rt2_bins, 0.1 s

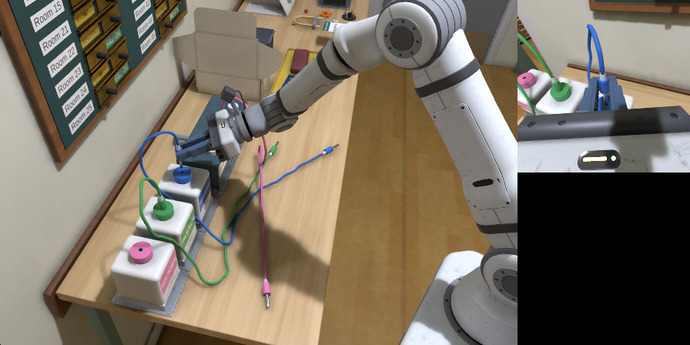R 723 87 194, 64 69 -34, 73 -68 -1, 14. Camera 173 573 825, 42 -59 -69, -81 -59 1

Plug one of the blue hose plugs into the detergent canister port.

0 128 128 125 128 128 128 255
